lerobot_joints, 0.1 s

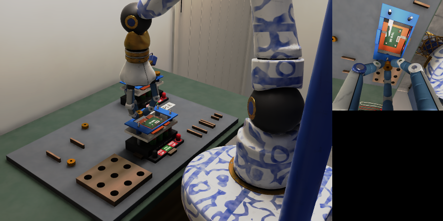R joints 45 17 57 123 -19 49 -141, 414 30 154, 0 0 -100, -96 26 0, 17, tips 0 -16 146, 15 8 146, -15 8 146. Torso joints 516. Base. Camera -161 666 630, 53 -70 -48, -79 -61 2
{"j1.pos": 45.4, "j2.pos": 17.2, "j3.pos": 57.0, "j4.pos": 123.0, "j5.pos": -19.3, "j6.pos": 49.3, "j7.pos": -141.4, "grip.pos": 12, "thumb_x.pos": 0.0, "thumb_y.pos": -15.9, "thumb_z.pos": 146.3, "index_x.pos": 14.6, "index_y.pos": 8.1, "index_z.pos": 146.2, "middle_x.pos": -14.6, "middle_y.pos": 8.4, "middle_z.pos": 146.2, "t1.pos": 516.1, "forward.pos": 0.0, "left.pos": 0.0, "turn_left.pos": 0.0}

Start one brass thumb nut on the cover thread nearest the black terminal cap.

{"j1.pos": 45.1, "j2.pos": 17.5, "j3.pos": 56.7, "j4.pos": 123.1, "j5.pos": -19.6, "j6.pos": 49.0, "j7.pos": -141.0, "grip.pos": 2, "thumb_x.pos": 0.0, "thumb_y.pos": -8.0, "thumb_z.pos": 142.6, "index_x.pos": 4.8, "index_y.pos": 2.3, "index_z.pos": 141.4, "middle_x.pos": -3.7, "middle_y.pos": 1.7, "middle_z.pos": 140.4, "t1.pos": 516.1, "forward.pos": -0.1, "left.pos": 0.0, "turn_left.pos": 0.0}
